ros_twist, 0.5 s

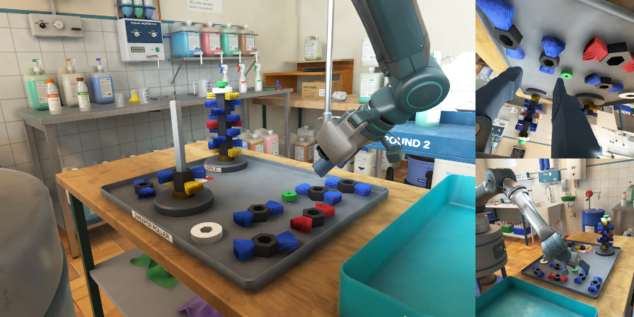R 680 -188 88, 26 63 -73, -92 38 0, 55. Camera 15 -298 303, 87 41 -28, 41 -91 -4

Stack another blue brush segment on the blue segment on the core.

twist: {linear: {x: 0.013, y: 0.041, z: -0.095}, angular: {x: 0.00, y: 0.00, z: -0.01}}
gripper: {position: 0.055}
